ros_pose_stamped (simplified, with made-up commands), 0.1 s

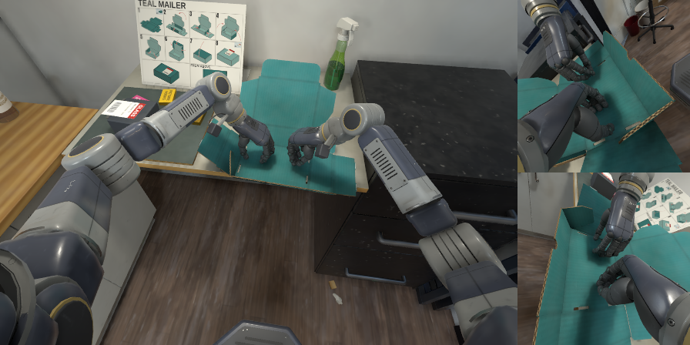R 578 -39 934, -2 3 -100, 52 85 1, 0, tips 15 44 123, 22 54 126, 5 56 125, -13 61 123, -30 61 112. L 593 91 918, 0 5 -100, 4 100 5, 34, tips 15 -22 124, 21 -70 125, 4 -71 125, -13 -73 122, -27 -75 109. Base. Head 8 52. Camera 105 10 1475, 61 9 -79, 14 -99 0
right_pose: {position: {x: 0.5783, y: -0.0392, z: 0.9340}, orientation: {x: -0.271, y: -0.962, z: -0.010, w: 0.015}}
right_gripper: {position: 0.0000}
right_thumb: {thumb_x: 0.0150, thumb_y: 0.0440, thumb_z: 0.1226}
right_index: {index_x: 0.0222, index_y: 0.0543, index_z: 0.1259}
right_middle: {middle_x: 0.0048, middle_y: 0.0556, middle_z: 0.1249}
right_ring: {ring_x: -0.0134, ring_y: 0.0606, ring_z: 0.1233}
right_little: {little_x: -0.0301, little_y: 0.0610, little_z: 0.1116}
left_pose: {position: {x: 0.5934, y: 0.0913, z: 0.9183}, orientation: {x: -0.018, y: -0.999, z: -0.026, w: 0.001}}
left_gripper: {position: 0.0339}
left_thumb: {thumb_x: 0.0148, thumb_y: -0.0217, thumb_z: 0.1244}
left_index: {index_x: 0.0215, index_y: -0.0703, index_z: 0.1250}
left_middle: {middle_x: 0.0042, middle_y: -0.0709, middle_z: 0.1250}
left_ring: {ring_x: -0.0127, ring_y: -0.0731, ring_z: 0.1217}
left_little: {little_x: -0.0274, little_y: -0.0752, little_z: 0.1094}
base: {forward: 0.0000, left: 0.0000, turn_left: 0.000}
head: {pan: 0.139, tilt: 0.906}

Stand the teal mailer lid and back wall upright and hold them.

right_pose: {position: {x: 0.5786, y: -0.0541, z: 0.9630}, orientation: {x: -0.363, y: -0.930, z: -0.033, w: 0.053}}
right_gripper: {position: 0.0632}
right_thumb: {thumb_x: 0.0152, thumb_y: 0.0057, thumb_z: 0.1251}
right_index: {index_x: 0.0217, index_y: 0.0879, index_z: 0.1262}
right_middle: {middle_x: 0.0040, middle_y: 0.0867, middle_z: 0.1259}
right_ring: {ring_x: -0.0128, ring_y: 0.0909, ring_z: 0.1217}
right_little: {little_x: -0.0275, little_y: 0.0889, little_z: 0.1090}
left_pose: {position: {x: 0.5939, y: 0.0966, z: 0.9039}, orientation: {x: -0.017, y: -0.999, z: -0.042, w: 0.001}}
left_gripper: {position: 0.0382}
left_thumb: {thumb_x: 0.0151, thumb_y: -0.0218, thumb_z: 0.1243}
left_index: {index_x: 0.0204, index_y: -0.0753, index_z: 0.1269}
left_middle: {middle_x: 0.0040, middle_y: -0.0743, middle_z: 0.1262}
left_ring: {ring_x: -0.0127, ring_y: -0.0737, ring_z: 0.1217}
left_little: {little_x: -0.0274, little_y: -0.0750, little_z: 0.1094}
base: {forward: 0.0001, left: 0.0000, turn_left: 0.000}
head: {pan: 0.137, tilt: 0.906}
